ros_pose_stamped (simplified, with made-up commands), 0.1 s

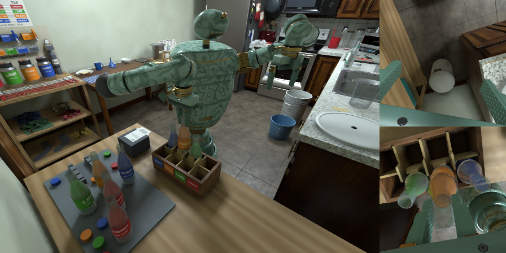R 406 -228 242, 0 0 -100, -85 -53 0, 25. L 427 199 349, 0 0 -100, 0 100 0, 110. Base. Camera 979 -406 615, -79 28 -55, 33 94 0
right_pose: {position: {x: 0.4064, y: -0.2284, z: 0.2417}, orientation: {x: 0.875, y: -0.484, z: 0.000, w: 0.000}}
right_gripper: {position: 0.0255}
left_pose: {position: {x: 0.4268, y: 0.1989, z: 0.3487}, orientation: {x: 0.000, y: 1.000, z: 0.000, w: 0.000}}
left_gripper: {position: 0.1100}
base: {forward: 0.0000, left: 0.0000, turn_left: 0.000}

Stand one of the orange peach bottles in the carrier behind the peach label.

right_pose: {position: {x: 0.4061, y: -0.2289, z: 0.2072}, orientation: {x: 0.875, y: -0.484, z: 0.000, w: 0.001}}
right_gripper: {position: 0.0156}
left_pose: {position: {x: 0.4266, y: 0.1992, z: 0.3486}, orientation: {x: 0.000, y: 1.000, z: 0.000, w: 0.001}}
base: {forward: -0.0001, left: -0.0001, turn_left: 0.000}
